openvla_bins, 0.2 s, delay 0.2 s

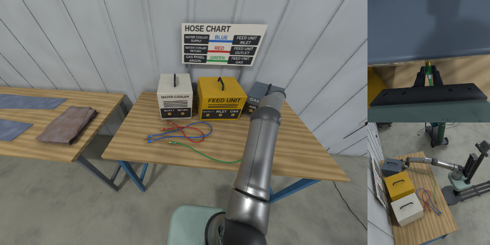R 588 -54 902, 22 41 88, 83 40 -39, 16. Camera 1516, 0 -70 -71

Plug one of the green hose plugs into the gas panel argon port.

126 130 126 128 128 128 1
